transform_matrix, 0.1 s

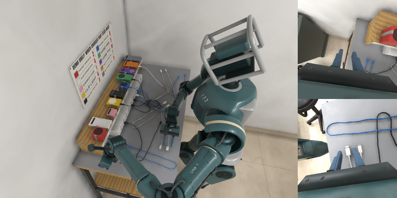R 257 60 45, 0 49 -87, 100 0 0, 33. L 533 322 203, 42 1 -91, 0 -100 -1, 28. Base. Camera 218 692 1060, 17 -69 -71, -97 -23 -1
right matrix: 0.000 1.000 0.002 0.257 0.873 -0.001 0.487 0.060 0.487 0.002 -0.873 0.045; gripper: 0.033
left matrix: 0.906 0.005 0.422 0.533 0.002 -1.000 0.007 0.322 0.423 -0.005 -0.906 0.203; gripper: 0.028
base: 0.000 0.000 0.000

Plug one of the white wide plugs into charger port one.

right matrix: 0.002 1.000 0.003 0.257 0.873 -0.003 0.488 0.059 0.488 0.002 -0.873 0.038
left matrix: 0.906 0.007 0.423 0.533 0.003 -1.000 0.011 0.322 0.423 -0.009 -0.906 0.202
